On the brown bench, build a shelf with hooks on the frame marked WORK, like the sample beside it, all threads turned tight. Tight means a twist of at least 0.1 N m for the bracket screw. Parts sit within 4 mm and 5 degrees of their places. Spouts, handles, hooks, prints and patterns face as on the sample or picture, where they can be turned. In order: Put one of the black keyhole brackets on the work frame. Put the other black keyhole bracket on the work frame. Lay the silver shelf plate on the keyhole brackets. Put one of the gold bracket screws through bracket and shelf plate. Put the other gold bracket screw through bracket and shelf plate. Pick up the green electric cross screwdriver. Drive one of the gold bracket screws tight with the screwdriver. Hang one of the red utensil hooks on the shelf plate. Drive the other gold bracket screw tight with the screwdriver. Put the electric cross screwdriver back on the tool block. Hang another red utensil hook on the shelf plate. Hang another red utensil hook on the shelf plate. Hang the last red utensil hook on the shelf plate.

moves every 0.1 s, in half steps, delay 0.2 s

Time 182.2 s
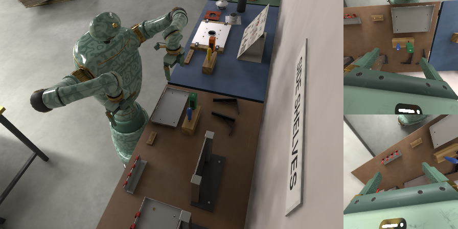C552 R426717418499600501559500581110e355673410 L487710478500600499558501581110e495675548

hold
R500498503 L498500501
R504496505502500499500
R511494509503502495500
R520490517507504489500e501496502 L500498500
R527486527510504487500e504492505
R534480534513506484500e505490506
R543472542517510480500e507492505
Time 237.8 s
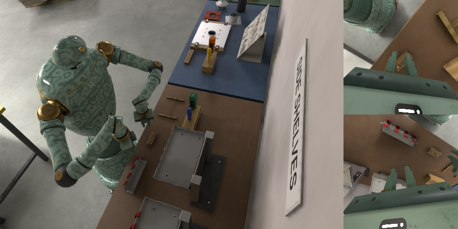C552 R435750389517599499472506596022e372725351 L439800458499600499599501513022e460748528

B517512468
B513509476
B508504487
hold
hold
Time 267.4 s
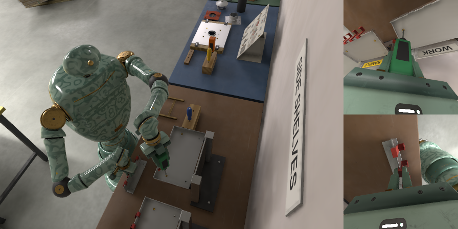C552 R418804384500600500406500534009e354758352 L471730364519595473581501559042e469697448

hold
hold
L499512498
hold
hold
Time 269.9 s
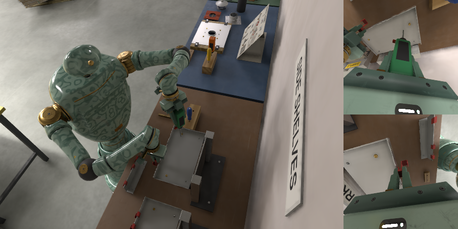C552 R461759382500600500406500534009e395725358 L491723415519595474581500559042e497695497

hold
hold
hold
hold
hold
R504502499498498501500 L500504503
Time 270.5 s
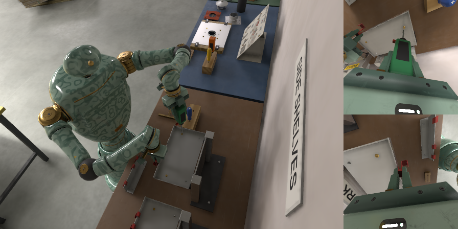C552 R461760381501600500406501534009e395726358 L492723418518595474581500558042e498697499

R510506497 L498508507
R510508497 L499510508
R509508498 L498512507
R504510499 L497510503
R500516500 L497510503
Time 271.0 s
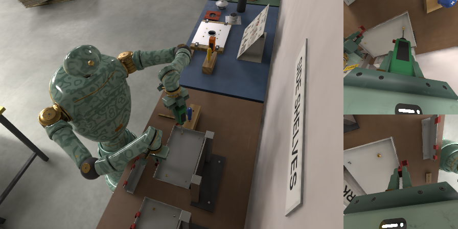C552 R463762381500600499406500533009e397727359 L492726419518595474581500558042e498698500

R500522500 L498510501500502500500
R500524500 L498510501
R500516500 L501510502500500500500
L500512500
L500514500
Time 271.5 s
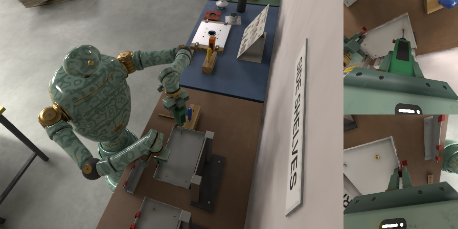C552 R463766381500600499406500533009e397731360 L492728420518595474581501558042e498700501

hold
hold
hold
L502514499
hold
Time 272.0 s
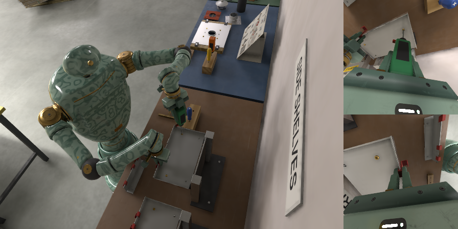C552 R463766381500600499406501533009e397731360 L492728420518595474581501558042e499700501

L502514499
hold
L500514500
L500514500
hold
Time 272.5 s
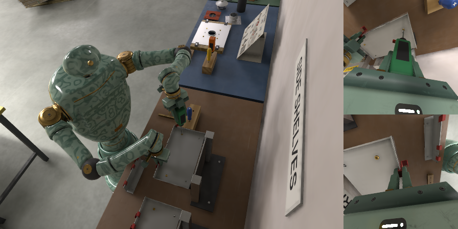C552 R463766381500600499406501533009e397731360 L492729420518595474581501558042e499700501

L502516499
hold
hold
hold
hold
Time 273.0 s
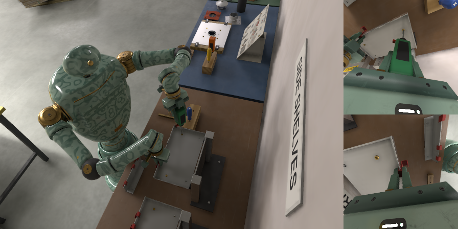C552 R463766381500600499406501533009e397731360 L492729420518595474581501558042e499700501

hold
hold
hold
hold
hold
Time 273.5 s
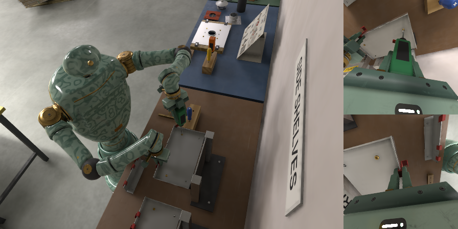C552 R463766381500600499406500533009e397731360 L492729420518595474581501558042e499700501

hold
L500512500
hold
hold
hold
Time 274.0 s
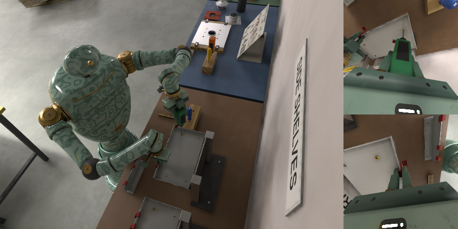C552 R463766381500600499406500533009e397731360 L492729420518595474581501559042e499701501

hold
hold
hold
hold
hold
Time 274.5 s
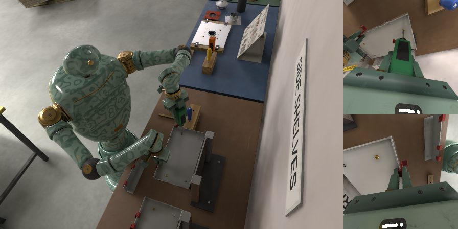C552 R463766381500600499406500533009e397731360 L492729420518595474580501560042e499700501

R500502500498500501515 L500506500502498499500
L500502500502490499500
R500500500500500500500 L500496500500486500500
L500488500500486500500
L500474500500490500500
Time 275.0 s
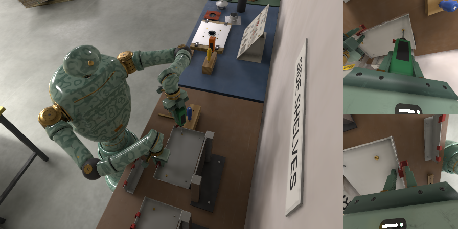C552 R464767380500600499406500533024e397731360 L492729420520595475576501564042e498699501

R498496501 L500462506500498500500
R498484501 L509454526500510500500
R496472501500500500504 L520452551498520501500
R476466496 L530458576497528503500
R451470491e465484467 L536470593497534503500e504528588
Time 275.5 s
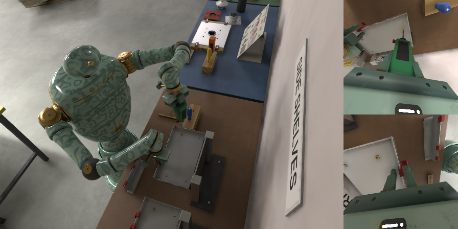C552 R463764380500600499406500533026e397728359 L494720425519595474578501562042e498694506

R427490485 L535480598498538501500
R409512482 L535488598500538500500
R404534482 L534498599502538499500
R409550485 L533510598503538497500
R419564487e421556477 L530528595504538499500
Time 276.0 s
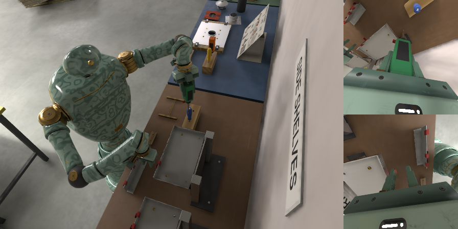C552 R445764377500600499406501533028e381729348 L504716450508594468594503533042e496702529

R426572489500502500500e424564488 L526544590506536498500
R431580493e426564496 L518560584507536496500
R434580493e429562505 L512574576507536496500
R438578492 L506588563506536498500
R441572492501500502500 L500596550503534500500
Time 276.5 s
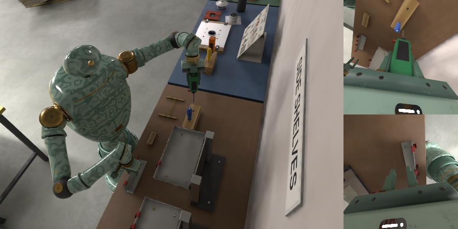C552 R425783374501600499406501534028e361745345 L511729473501596471600499500042e488711549

R450556493 L494598536500534503500
R461538494 L488592526497532503500
R478520495 L487576519497526503500
R490508498 L490554513497518503500
L495530507497510503500
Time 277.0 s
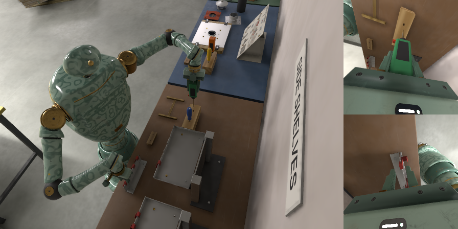C552 R414796372500600500406500534028e347753348 L510754482491595471596500471042e480714560

R497500500 L497510503498504501500
L498500501500502500500
hold
hold
hold
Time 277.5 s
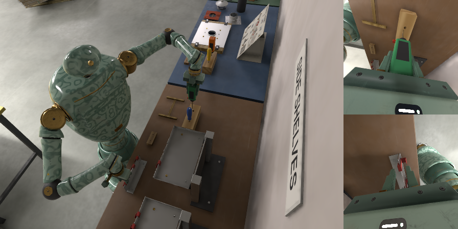C552 R413796372500600500406500534028e346753348 L509758483489595471594501466042e479714561

hold
R503512500502500499494 L504506502
R504524499502498499500 L510514502
R503534500502498499500 L507522502
R500534500 L503524500
R498522501 L498530501
R498508501500500500478 L498536501
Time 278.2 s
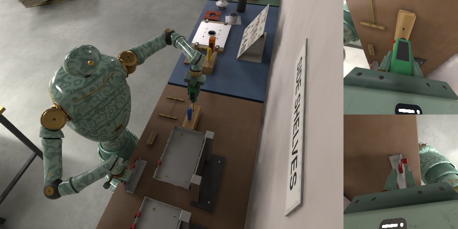C552 R414802372501600501406500533022e345757350 L511762483489595471594501466042e479715561

R500502500 L498544501
L500548503
L498544501
L500536500
L500522500
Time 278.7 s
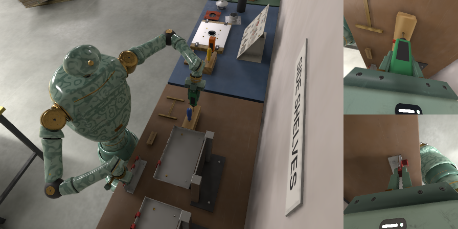C552 R414804372501600501406500533009e345757351 L511774483489595471594501466042e479716561

L498508501
L498500501
R500498500
R500484500e502498499
R498464501
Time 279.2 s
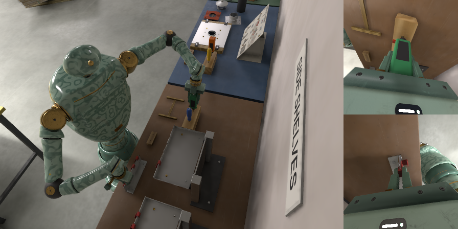C552 R414804372501600501406500533009e345757351 L511779483489595470594501466042e479717561

R501436507499500498500
R503414516
R518404524
R534408531
R561426538 L500498500
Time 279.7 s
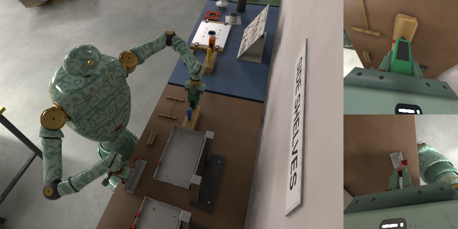C552 R415789374502600500406501534009e351747345 L511779483489595471594501466042e479717561

R583446543e607464512
R594456547e613470525
R594458547e606468533
R594458544499500498500e600466541
R596458540e594468549
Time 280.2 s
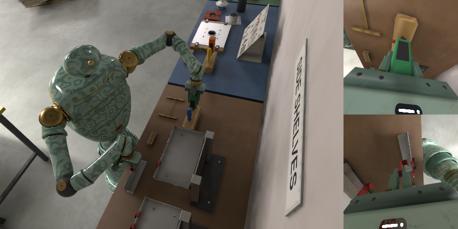C552 R434772385500600500406500534009e378735348 L511779483489595471594501466042e480717561

R595460532
R590464523
R576472512500500500500
R557478502
R533488499
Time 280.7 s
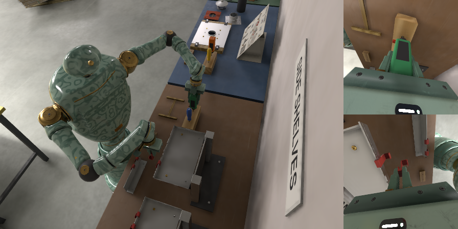C552 R459762393499600500406500534009e399726361 L511779483489595471594501466042e480717561

R512496498
R502498499500500497500
hold
hold
hold
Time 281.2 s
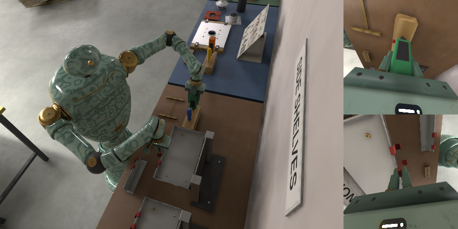C552 R465760393500600500406500534009e402725364 L511779483489595471594501466042e480717561

hold
R503502497 L497498500500500500522
R507504496502498499500
R510506497
R507508496
R504512499
R503516500 L500498500
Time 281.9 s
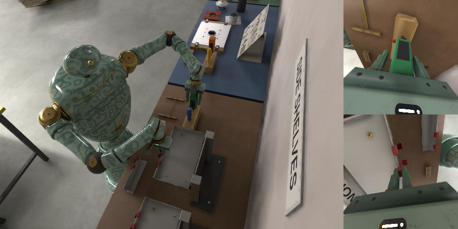C552 R467761392501600501406500533009e403727365 L511778483489595471594501466064e480717561

R500522500e500524506 L501488504
R500524500e498528507 L502472509
R500516500 L504452515
L507436520
L506426523
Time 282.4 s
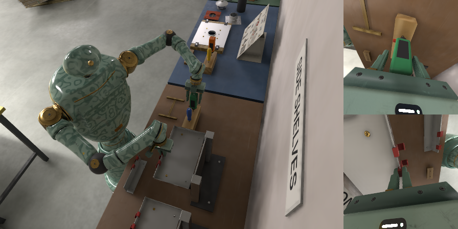C552 R468766392501600501406500533009e403732367 L511775484489595471594501466064e479715562

L506424523
L507436518
L505452512
L502474506
L501488502500498500500
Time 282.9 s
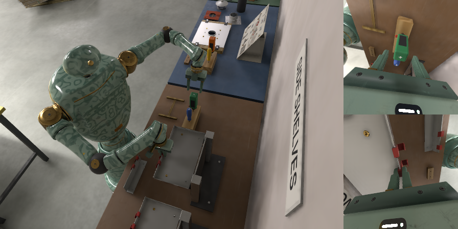C552 R468766392501600501405501533009e403732367 L513757489489595470594501466064e476712564

hold
hold
hold
R500502500500500500515
hold
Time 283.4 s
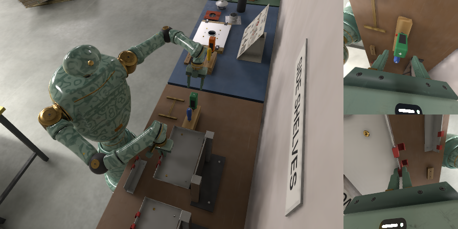C552 R468766392501600501405501533009e403732367 L513754490489595471594501467064e476712564

hold
hold
R499488498
R499472498
R482464500500500500504
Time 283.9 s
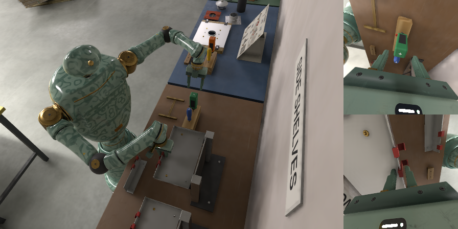C552 R468766392501600501405500533024e403731367 L513754490489595471594501467064e476712564

R450466503
R420484502 L497498500
R399508501500500500500
R396536501498500501500e429530450
R405562502
